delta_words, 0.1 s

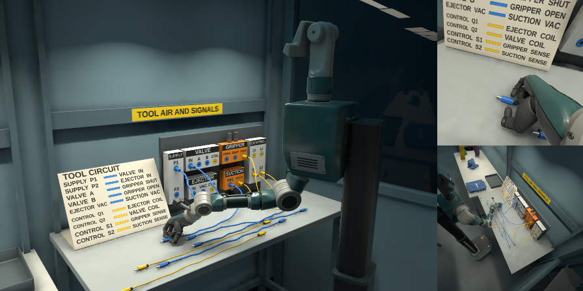R -196 664 1286, -36 88 -30, -57 5 82, 14, tips 17 26 106, 17 67 107, 7 44 74, -10 40 66, -21 39 60. Base. Camera 661, 0 21 98, 100 -1 0

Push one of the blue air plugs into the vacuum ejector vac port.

R right 1 down 3 tipaway 0 open 1i500500500m500500500r500500500l500500500 B500500500
